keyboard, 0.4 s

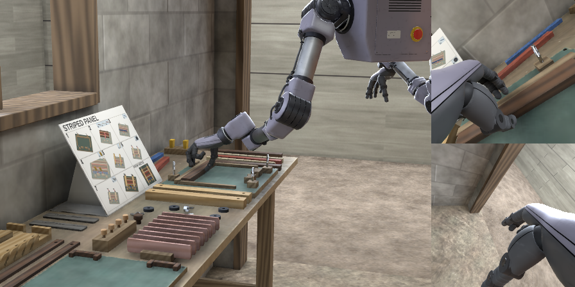R 681 360 2735, 0 100 0, -39 0 92, 96, tips 15 -12 123, 26 105 124, 5 106 125, -16 106 122, -40 102 103. L -52 545 2271, -27 96 8, 92 28 -29, 40, tips 16 -20 124, 23 -74 126, 5 -74 125, -11 -40 66, -27 -38 59. Base. Camera 597, 0 20 98, 100 -1 0

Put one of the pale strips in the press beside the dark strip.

L> d18 r21 w30 k1 e9 l1 x17 thumb 0 -10 0 index -1 8 0 middle 0 10 0
